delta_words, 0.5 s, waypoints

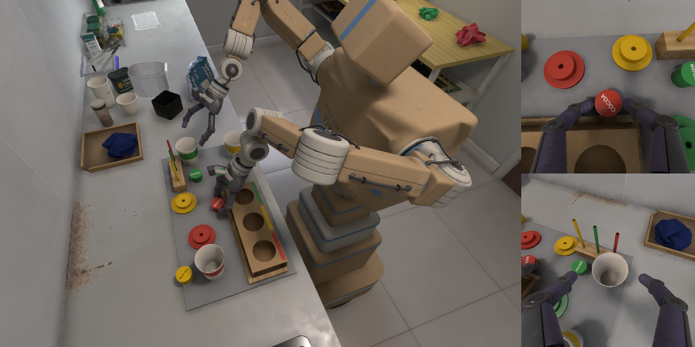R -222 634 699, -55 71 -45, -63 0 78, 92, tips 0 -55 146, 0 54 147. L -128 723 486, -47 87 -16, -33 0 95, 43, tips 0 30 146, 0 -30 147. Base. Camera 1614, 0 77 64, 100 0 0

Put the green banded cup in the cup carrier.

R left 13 down 9 near 3 tipaway 0t500500500i500500500 L left 2 down 5 tipaway 0 close 21t500493499i500509498 B500500500
